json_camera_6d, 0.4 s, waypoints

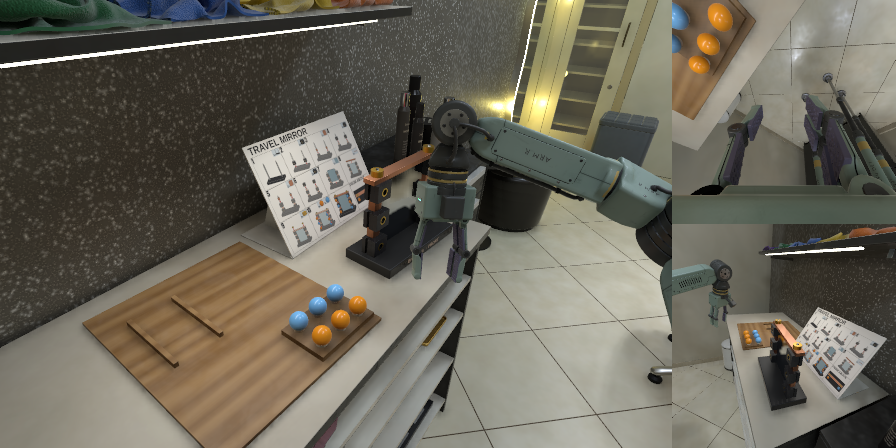R 173 77 738, -5 96 26, 99 2 11, 54. Base. Camera 625, 1 -87 -50
{"arm": {"position": [0.173, 0.077, 0.738], "rotation": [-0.099, -0.267, 0.958, 0.994, 0.025, 0.110], "gripper": 0.054}, "base": [0.000, 0.000, 0.000]}

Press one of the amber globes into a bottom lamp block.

{"arm": {"position": [0.167, 0.077, 0.746], "rotation": [-0.098, -0.258, 0.961, 0.994, 0.023, 0.108], "gripper": 0.054}, "base": [0.000, 0.000, 0.000]}
